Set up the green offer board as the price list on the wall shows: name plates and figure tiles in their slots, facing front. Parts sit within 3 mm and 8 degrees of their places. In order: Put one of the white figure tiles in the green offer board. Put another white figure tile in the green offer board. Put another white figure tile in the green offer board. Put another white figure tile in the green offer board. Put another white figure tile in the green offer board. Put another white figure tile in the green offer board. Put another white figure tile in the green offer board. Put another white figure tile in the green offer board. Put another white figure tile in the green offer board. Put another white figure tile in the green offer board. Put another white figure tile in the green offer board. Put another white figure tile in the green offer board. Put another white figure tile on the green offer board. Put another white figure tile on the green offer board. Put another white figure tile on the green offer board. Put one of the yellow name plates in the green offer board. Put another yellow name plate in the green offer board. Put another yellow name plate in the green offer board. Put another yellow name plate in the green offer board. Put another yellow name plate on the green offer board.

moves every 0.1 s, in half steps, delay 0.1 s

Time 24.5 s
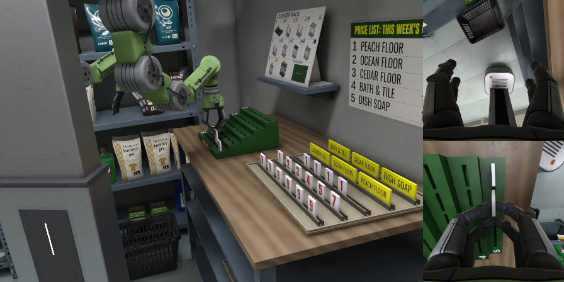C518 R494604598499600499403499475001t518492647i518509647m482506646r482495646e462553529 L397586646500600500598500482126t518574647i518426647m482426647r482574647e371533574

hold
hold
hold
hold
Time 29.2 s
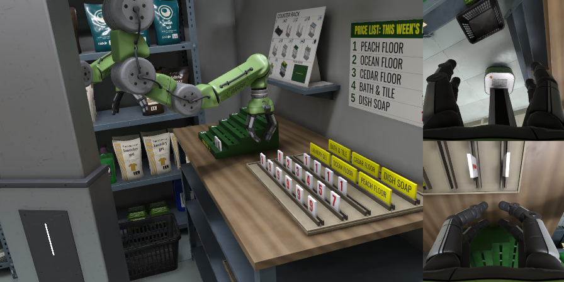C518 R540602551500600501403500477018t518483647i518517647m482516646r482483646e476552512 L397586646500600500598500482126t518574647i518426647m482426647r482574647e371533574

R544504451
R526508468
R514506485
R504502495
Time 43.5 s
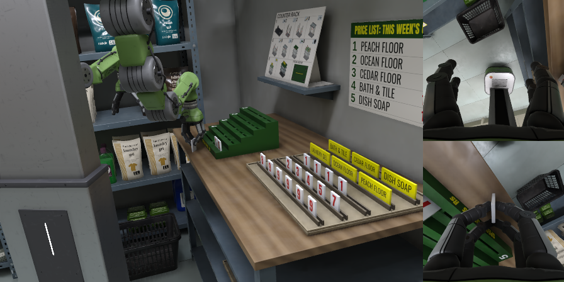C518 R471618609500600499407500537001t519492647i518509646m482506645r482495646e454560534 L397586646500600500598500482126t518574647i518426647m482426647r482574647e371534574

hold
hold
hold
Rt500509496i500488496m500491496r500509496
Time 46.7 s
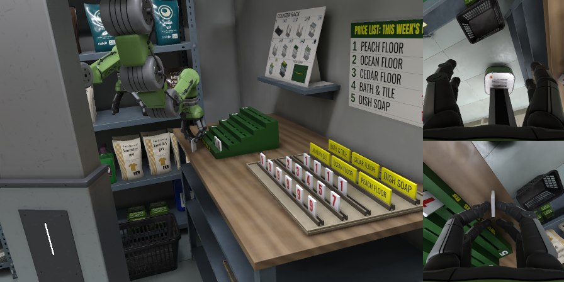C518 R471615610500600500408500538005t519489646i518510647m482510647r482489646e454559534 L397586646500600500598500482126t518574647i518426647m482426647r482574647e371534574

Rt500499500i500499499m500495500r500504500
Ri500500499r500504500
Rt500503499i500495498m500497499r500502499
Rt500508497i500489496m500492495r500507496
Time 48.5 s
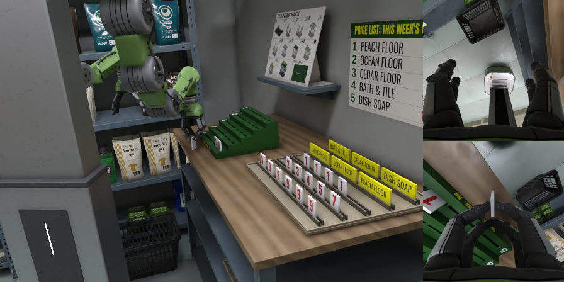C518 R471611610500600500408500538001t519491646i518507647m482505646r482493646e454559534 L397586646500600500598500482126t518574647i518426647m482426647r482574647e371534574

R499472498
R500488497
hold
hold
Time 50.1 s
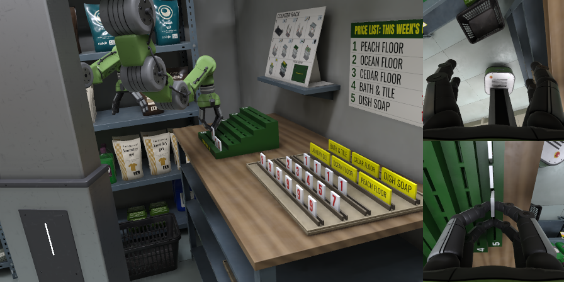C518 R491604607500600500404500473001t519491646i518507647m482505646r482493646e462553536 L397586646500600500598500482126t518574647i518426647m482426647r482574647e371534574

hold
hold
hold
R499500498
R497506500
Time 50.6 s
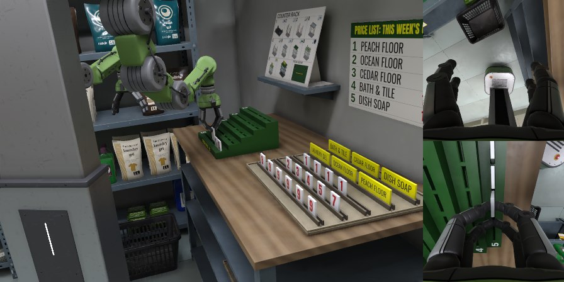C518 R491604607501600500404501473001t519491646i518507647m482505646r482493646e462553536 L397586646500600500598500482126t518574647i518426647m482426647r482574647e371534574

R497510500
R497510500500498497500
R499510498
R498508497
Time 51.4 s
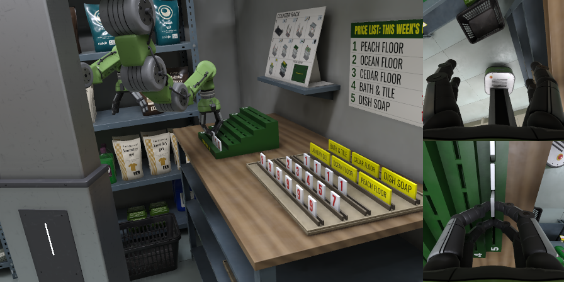C518 R490609608502600500404502472001t519491646i518507647m482505646r482493646e461555536 L397586646500600500598500482126t518574647i518426647m482426647r482574647e371534574

R499508498
R499508498
R499508498
hold
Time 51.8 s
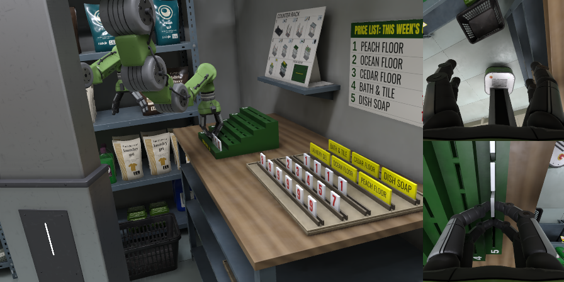C518 R490611608502600500404502472001t519491646i518507646m482505646r482493646e461555536 L397586646500600500598500482126t518574647i518426647m482426647r482574647e371534574

hold
hold
Rt500509497i500486494m500489495r500511495
R499500498t500504499i500494498m500495498r500505498
Rt500499500i500501500m500501500r500499500
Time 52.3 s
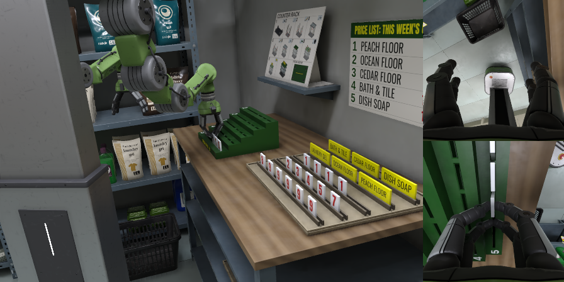C518 R490611608502600500404502472001t519491647i518507646m482505646r482493646e461555536 L397586646500600500598500482126t518574647i518426647m482426647r482574647e371534574

R498498497502500499500m500501500
Rt500498500i500502500m500502500r500498500
R499494498t500498500i500502500m500502500r500498500
R499472498t500495500i500505500m500505500r500496500
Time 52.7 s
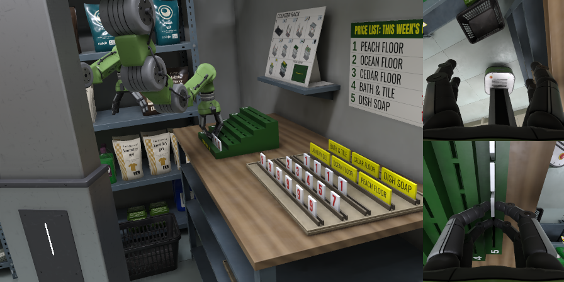C518 R490611608502600500404502472005t519488647i518510647m482507646r482491646e461556535 L397586646500600500598500482126t518574647i518426647m482426647r482574647e371534574

R503452493t500495499i500507499m500508500r500494500
R521456465t500497500i500506500m500508501r500494501
R541472433
R554486414i500501500m500503500
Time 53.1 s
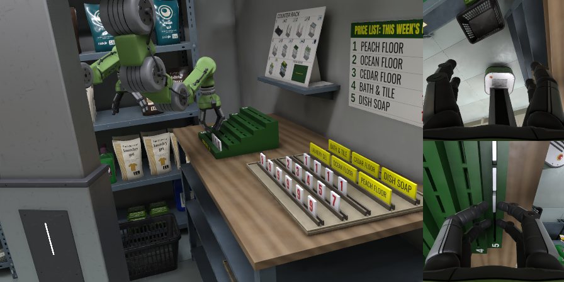C518 R494604603502600501404502472016t519484646i518516646m482514646r482486646e462555531 L397586646500600500598500482126t518574647i518426647m482426647r482574647e371534574

R561494406498502501500r500498500
R561500404r500499500
R558500403
R554500404
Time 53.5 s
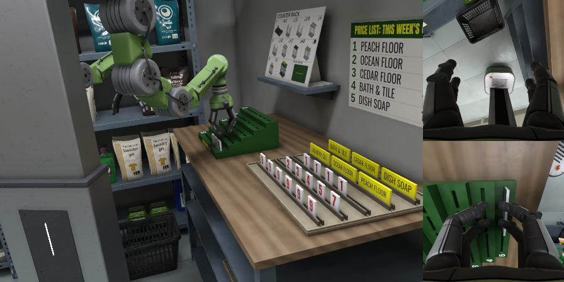C518 R506602583502600501404502473016t519484647i518516646m482516646r482484647e463557519 L397586646500600500598500482126t518574647i518426647m482426647r482574647e371534574

R553500402
R553500400
R550498399498502501500
R548500399
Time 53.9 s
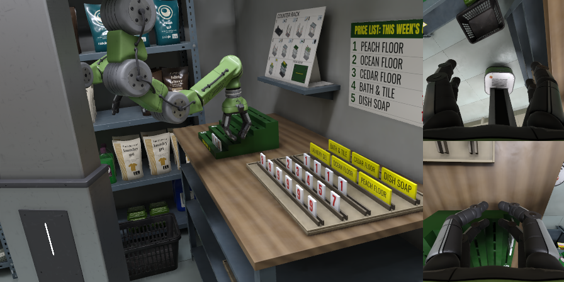C518 R518602563501600501404501473016t519484647i518516646m482516646r482484647e462558510 L397586646500600500598500482126t518574647i518426647m482426647r482574647e371534574

R548500399
R545500398499502498500
R544498397
R541498396
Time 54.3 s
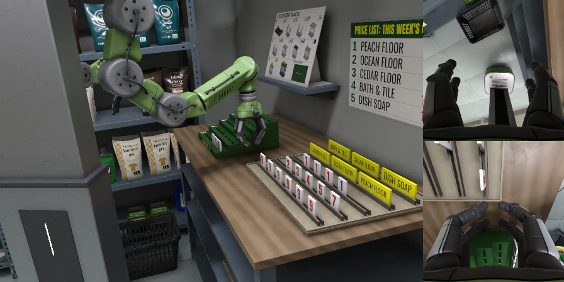C518 R528603541501600501403501475016t519484647i518516646m482516646r482484647e462558503 L397586646500600500598500482126t518574647i518426647m482426647r482574647e371534574

R541500396
R538500396
R535500395497502500500
R534498394
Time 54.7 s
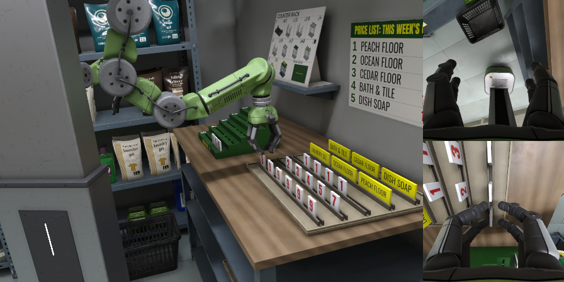C518 R537603519501600501403501475016t519484647i518516646m482516646r482484647e464557499 L397586646500600500598500482126t518574647i518426647m482426647r482574647e371534574

R533498392
R530498392
R528498393
R528498393500502500500
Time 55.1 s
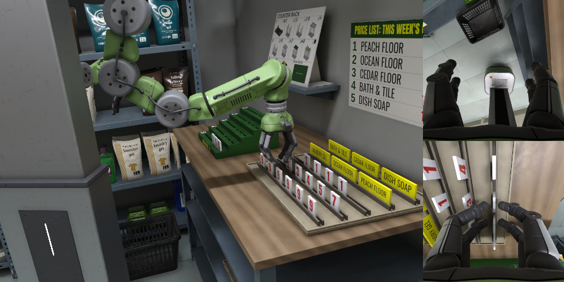C518 R544603496501600501403501476016t519484647i518516646m482516646r482484647e469555495 L397586646500600500598500482126t518574647i518426647m482426647r482574647e371534574

R526500392
R523498392
R520498391
R518498395497502500500
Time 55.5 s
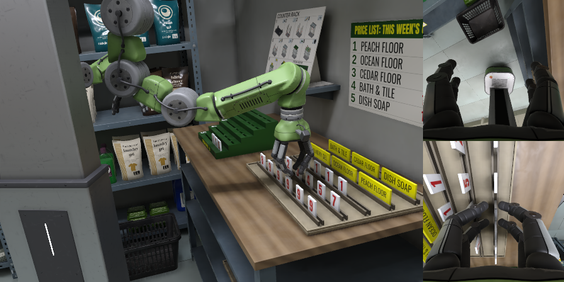C518 R550603473500600502403500476016t519484647i518516646m482516646r482484647e477553487 L397586646500600500598500482126t518574647i518426647m482426647r482574647e371534574

R515498405
R511504427
R506508451
R501508474
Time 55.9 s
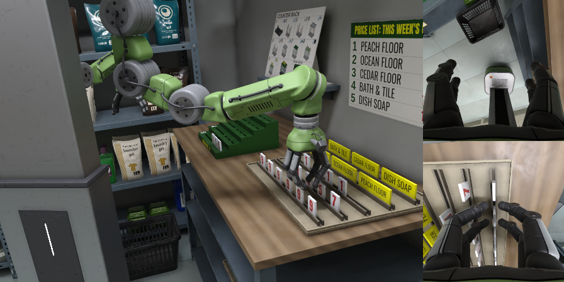C518 R554604455500600501403500477016t519484647i518516646m482516646r482484647e482550481 L397586646500600500598500482126t518574647i518426647m482426647r482574647e371534574

hold
R497500500
hold
hold
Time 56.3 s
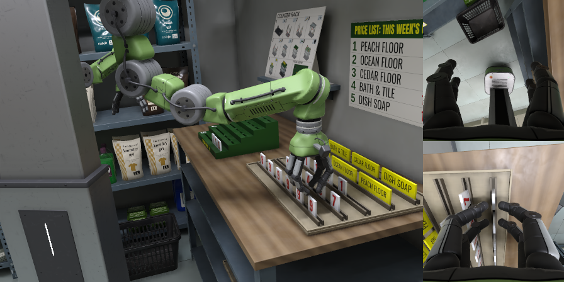C518 R554605453500600500403500477016t519484647i518516646m482516646r482484647e482551481 L397586646500600500598500482126t518574647i518426647m482426647r482574647e371534574

hold
R498504501
R497512502
R496522501
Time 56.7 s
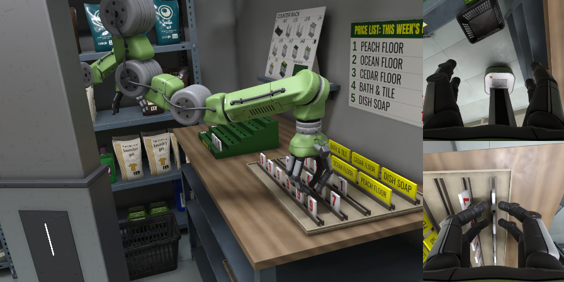C518 R554606454500600500403500477016t519484647i518516646m482516646r482484647e482551481 L397586646500600500598500482126t518574647i518426647m482426647r482574647e371534574

R497530500t499503500i500498500m500498500r500503500
R497526500t499505500i500496500m500496500r500505500
R499518498t500505500i500496500r500505500
Rt500505500i500496500m500496500r500505500
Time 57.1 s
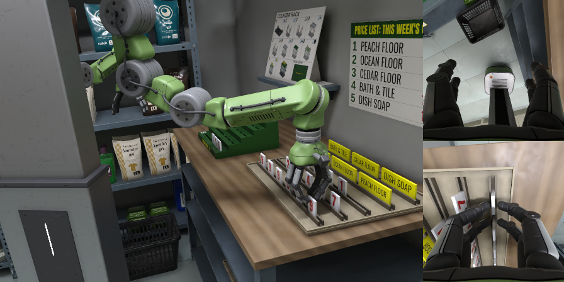C518 R554612454500600500403500477009t518488647i518513646m482513646r482487647e482553481 L397586646500600500598500482126t518574647i518426647m482426647r482574647e371534574

R497502500t500505500i500496500m500496500r500505500
Rt500505500i500496500m500496500r500505500
Rt500503500i500498500m500496500r500505500
Rt500500499i500501500m500495501r500505500
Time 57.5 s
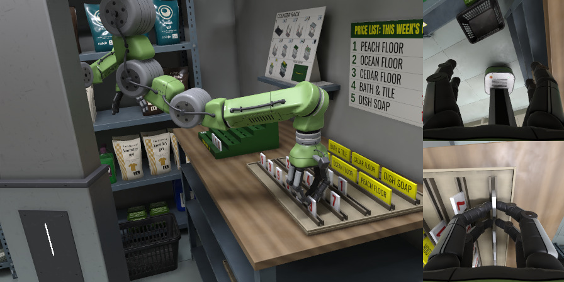C518 R554612454500600500403500477003t518492647i518511647m482509646r482493647e482553481 L397586646500600500598500482126t518574647i518426647m482426647r482574647e371534574

Rm500495500
Rt500504499i500496499m500498499r500503499
R498496497t500508497i500489496m500493495r500509495
R498488497t500511496i500484494m500488493r500514492
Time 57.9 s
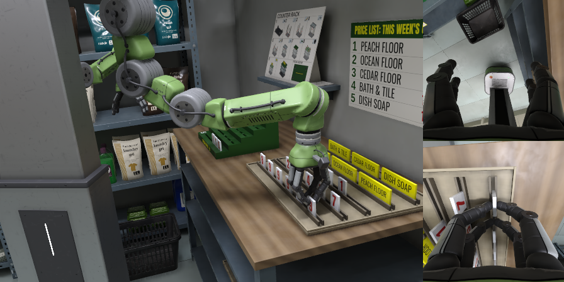C518 R554612454500600500403500477002t518493647i518511647m482507647r482495647e482553481 L397586646500600500598500482126t518574647i518426647m482426647r482574647e371534574

R499480498t500511495i500483493m500486493r500515492
R499466498
R497458500t500511495
R497470500
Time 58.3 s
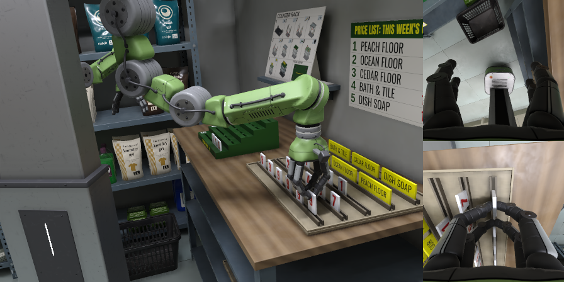C518 R554606454500600500403500477001t518494647i518510647m482507646r482496646e482551481 L397586646500600500598500482126t518574647i518426647m482426647r482574647e371534574

hold
hold
hold
hold
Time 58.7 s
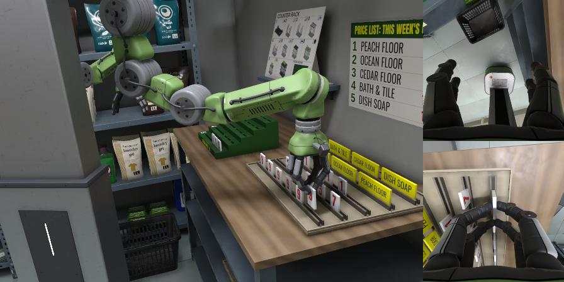C518 R554605454500600500403500477001t518494647i518510647m482507646r482496646e482551481 L397586646500600500598500482126t518574647i518426647m482426647r482574647e371534574

R496476505
R495454516498498501500
R490448544
R481456573
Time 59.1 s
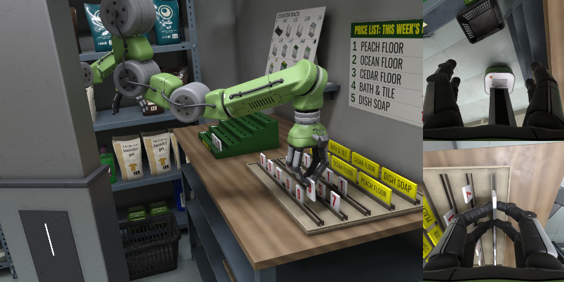C518 R553598458500600499403500477001t518494647i518510647m482507646r482496646e481549483 L397586646500600500598500482126t518574647i518426647m482426647r482574647e371534574

R478470595501500502500
R476488604
R476498606
R475500605501498502500
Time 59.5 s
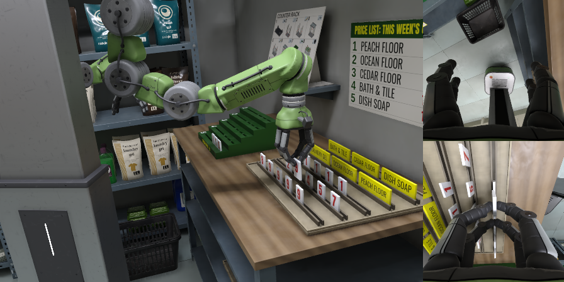C518 R548594480499600499403499477001t518494647i518510647m482507646r482496646e475550491 L397586646500600500598500482126t518574647i518426647m482426647r482574647e371534574

R472502604
R471500603501500502500
R469500604501500502500
R469500604
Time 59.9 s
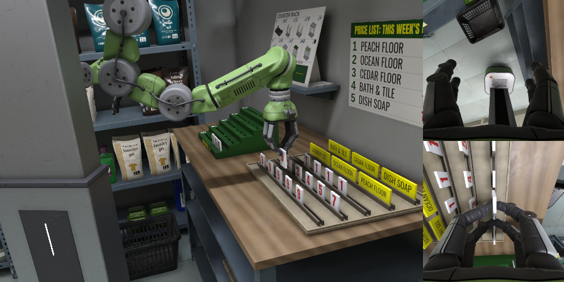C518 R543594503499600499403498476001t518494647i518510647m482507646r482496646e469551497 L397586646500600500598500482126t518574647i518426647m482426647r482574647e371534574

R468502605
R466502604501498502500
R465500602
R465498602
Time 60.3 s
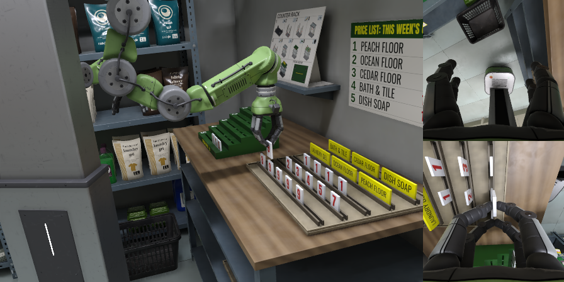C518 R536595526498600498403498475001t518494647i518510647m482507646r482496646e467553502 L397586646500600500598500482126t518574647i518426647m482426647r482574647e371534574

R462500601501500502500
R461500603
R460500601
R460498601
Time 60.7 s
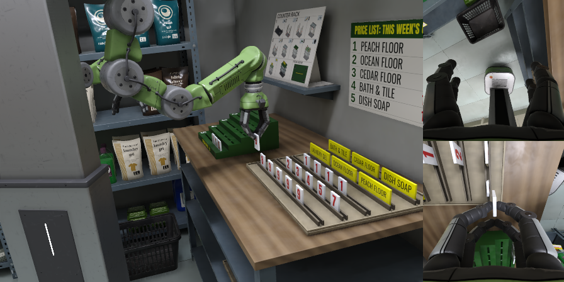C518 R528595548497600498403497475001t518494647i518510647m482507646r482496646e467554509 L397586646500600500598500482126t518574647i518426647m482426647r482574647e371534574

R459498599503498500500
R459498599
R456500599501500502500
R455500597501500502500
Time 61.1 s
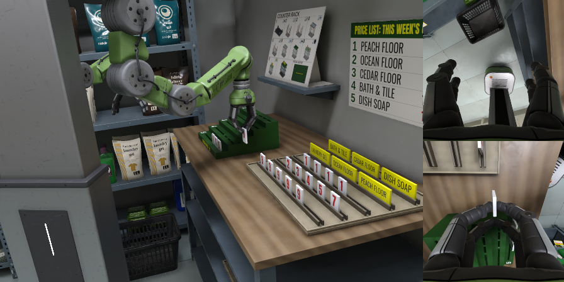C518 R519595570497600498403496474001t518494647i518510647m482507646r482496646e468554518 L397586646500600500598500482126t518574647i518426647m482426647r482574647e371534574

R457498593
R460500584501498502500
R469510560
R480518534503500500500
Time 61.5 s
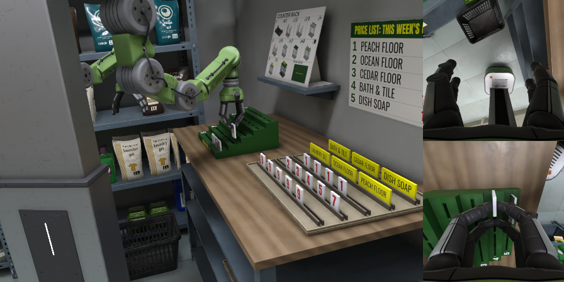C518 R511597588496600497404495473001t518494647i518510647m482507646r482496646e469553528 L397586646500600500598500482126t518574647i518426647m482426647r482574647e371534574

R492514513
R498506501
hold
hold
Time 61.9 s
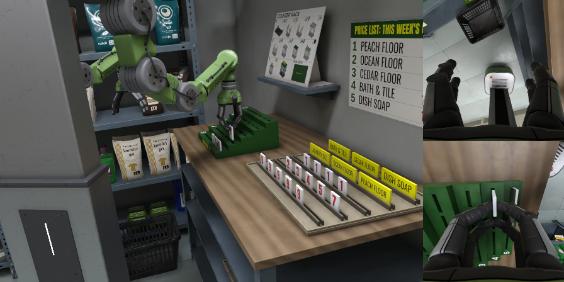C518 R510599590496600498404496474001t518494647i518510647m482507646r482496646e469554529 L397586646500600500598500482126t518574647i518426647m482426647r482574647e371534574

hold
hold
R499500498
R499504498
R499508498
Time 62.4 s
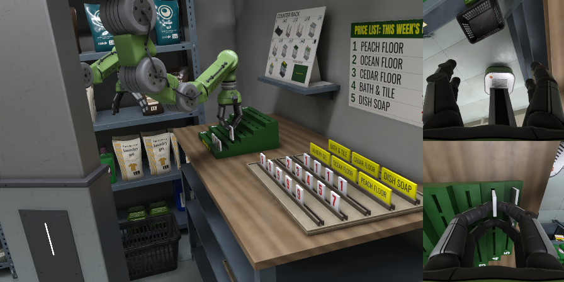C518 R510600590496600498404496474001t518494647i518510647m482507646r482496646e469554529 L397586646500600500598500482126t518574647i518426647m482426647r482574647e371534574

R499510498502502499500
R499510498
R499508498
R496508498
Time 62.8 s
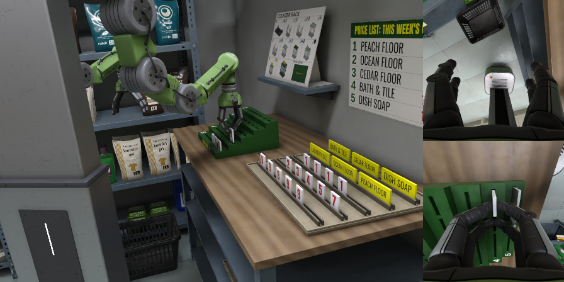C518 R510602590496600499403496474001t518494647i518510647m482507646r482496646e469555528 L397586646500600500598500482126t518574647i518426647m482426647r482574647e371534574

R496510498
R499510498
R499508498
R498510497
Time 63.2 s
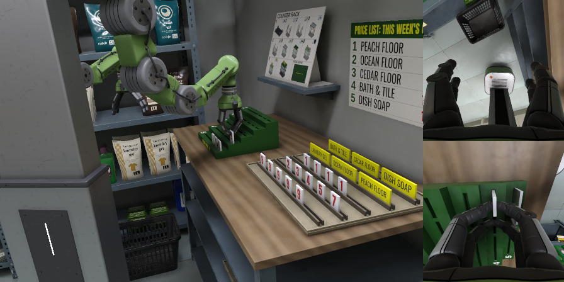C518 R510605590496600499403496474001t518494647i518510647m482507646r482496646e469556528 L397586646500600500598500482126t518574647i518426647m482426647r482574647e371534574

R499510498
R499506498
hold
hold
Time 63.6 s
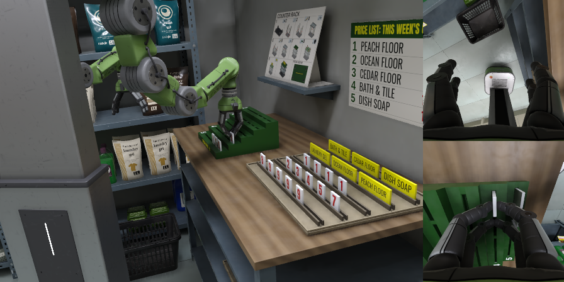C518 R510606590496600499403496474001t518494646i518510647m482507646r482496646e469557528 L397586646500600500598500482126t518574647i518426647m482426647r482574647e371534574

Rt500506498i500492497m500493497r500507497
R499500498t500501500i500499500m500499500r500501500
R499498498t500499500i500501500m500501500r500499500
R498498497t500498500i500501500m500502500r500498500
R498498497t500498499i500502499m500502499r500498499
R498492497t500497500i500502500m500503500r500498500
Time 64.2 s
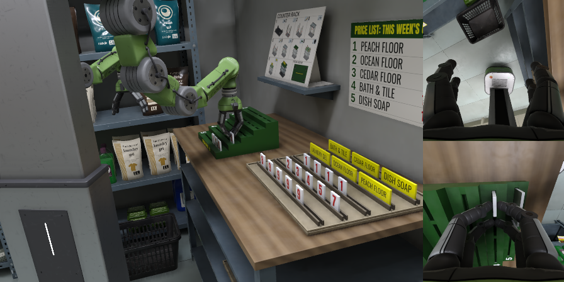C518 R510606590496600499403496474005t518491647i518513647m482509646r482494646e469557528 L397586646500600500598500482126t518574647i518426647m482426647r482574647e371534574

R497474500t500492500i500507500m500507500r500491500
R501456494i500505500
R516458471500502497500i500502500r500492501
R534472441
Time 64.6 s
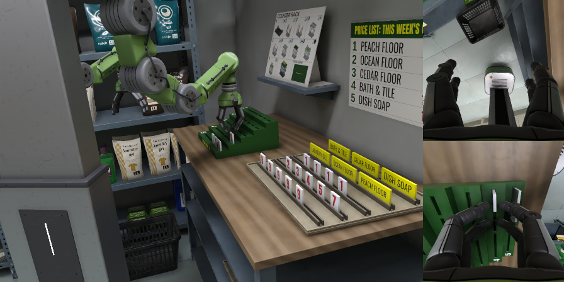C518 R512599588497600499403497475018t518484647i518518647m482515646r482486646e469555527 L397586646500600500598500482126t518574647i518426647m482426647r482574647e371534574

R548488423
R555500416r500499500
R557506412
R555506413499502498500
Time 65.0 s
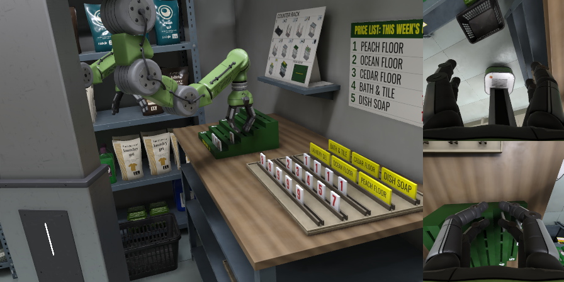C518 R523599570497600500403497475017t518484647i518517647m482516646r482484647e471555519 L397586646500600500598500482126t518574647i518426647m482426647r482574647e371534574

R555506413500502497500
R554506414
R554504414
R554506411498502497500
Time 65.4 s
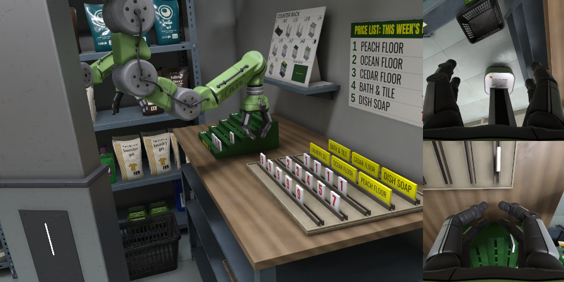C518 R536600552498600500403498476017t518484647i518517647m482516646r482484647e473556512 L397586646500600500598500482126t518574647i518426647m482426647r482574647e371534574

R555506413
R555504413
R552504418
R546506427500500497500
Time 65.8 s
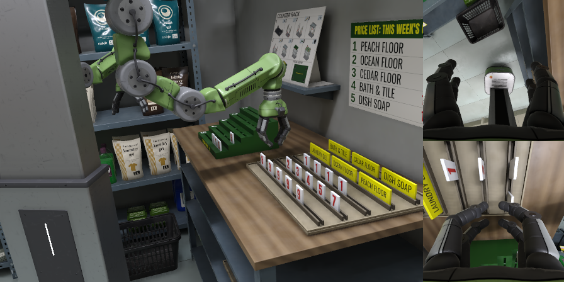C518 R548602534499600500403499477017t518484647i518517647m482516646r482484647e478555507 L397586646500600500598500482126t518574647i518426647m482426647r482574647e371534574

R533508444
R520510463
R507508483
R501502494
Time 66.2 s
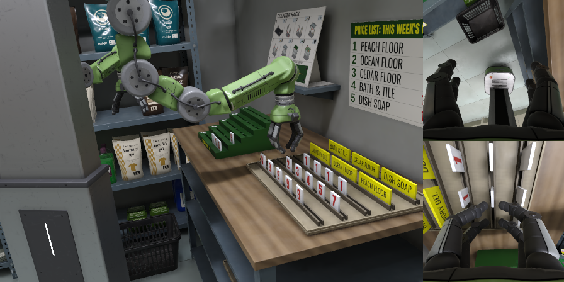C518 R553604525499600500403500477017t518484647i518517647m482516646r482484647e480556505 L397586646500600500598500482126t518574647i518426647m482426647r482574647e371534574

hold
hold
hold
R499508498
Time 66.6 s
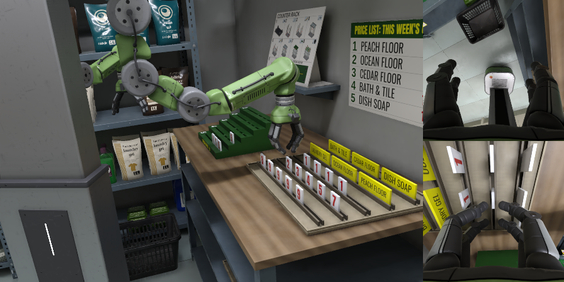C518 R553604525500600500403500477017t518484647i518517647m482516646r482484647e480556505 L397586646500600500598500482126t518574647i518426647m482426647r482574647e371534574

R499516498
R499526498
R499532498t500503500i500496500m500498501r500504500
R496528498t500506500i500494500m500496501r500506500
